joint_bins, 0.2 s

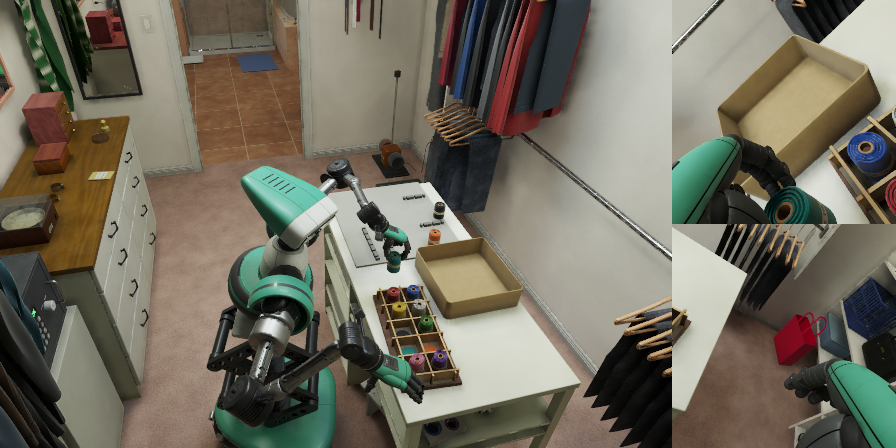R joints -59 77 116 108 96 -95 6, 378 -491 285, 0 0 -100, 100 0 0, 96, tips 15 -12 123, 21 106 124, 4 106 125, -13 107 122, -28 104 102. L joints 124 58 -90 135 73 -92 84, 445 141 162, 0 1 -100, -99 -14 0, 35, tips 15 -21 125, 24 -72 125, 7 -70 125, -10 -41 65, -22 -39 58. Torso joints 167. Base. Camera 254 -1175 1293, -1 80 -60, 100 2 0

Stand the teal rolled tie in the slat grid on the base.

128 129 128 127 128 127 128 255 128 128 128 128 128 128 128 128 128 128 128 128 128 128 128 126 91 129 110 129 141 119 87 128 128 128 128 128 128 128 128 128 128 128 128 128 128 128 127 128 128 128
